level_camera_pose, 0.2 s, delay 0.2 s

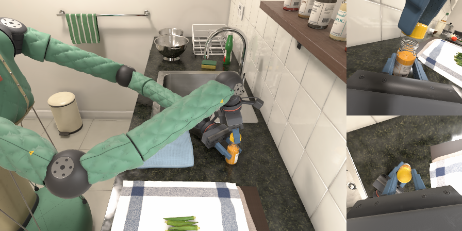R 218 562 644, 26 97 -1, -3 0 -100, 38. L 221 645 641, 55 16 -82, -83 0 -56, 42. Camera 1603, 0 59 81, 100 1 0
R555641411526597499497500400038 L555661410555516418417500444042

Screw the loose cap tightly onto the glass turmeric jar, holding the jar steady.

R554641411526597500497500400000 L555662410555517418417500444032
